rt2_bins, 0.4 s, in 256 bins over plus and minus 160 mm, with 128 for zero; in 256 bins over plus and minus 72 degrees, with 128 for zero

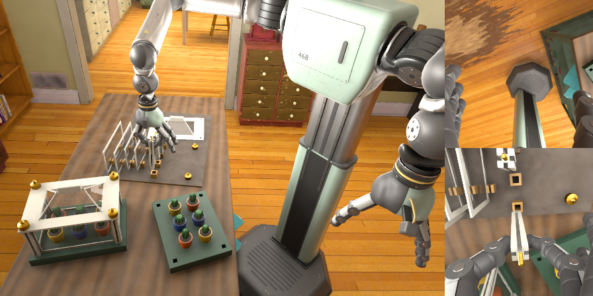R 498 -346 171, 0 1 -100, -71 70 0, 10, tips 0 -14 143, 23 80 144, 0 13 146, -23 79 145. L 448 382 378, -1 0 -100, 40 -92 0, 126, tips 0 76 145, 23 -74 147, 0 -74 147, -23 -74 147. Base. Camera 931 440 847, -56 -56 -61, -74 67 6

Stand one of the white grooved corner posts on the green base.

0 153 185 155 129 129 137 255 128 128 128 128 128 128 128 128 128 128 128 128 128 128 128 128 128 128 0 128 128 128 128 128 128 128 128 128 128 128 128 128 128 128
